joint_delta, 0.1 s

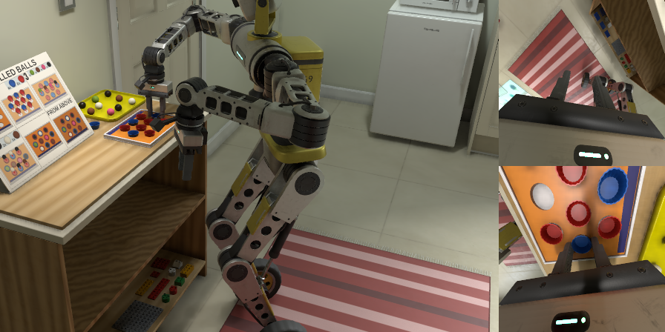R joints 84 72 -101 124 79 -77 -7, 341 -281 39, 0 1 -100, 88 -48 0, 35. L joints 85 88 -78 129 -90 91 -136, 330 349 154, 10 1 -99, 6 -100 0, 42. Torso joints 378. Base. Camera 497 1597 851, -23 -85 -48, -97 24 4

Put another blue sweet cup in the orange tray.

R500500500500500500500510 B500500500
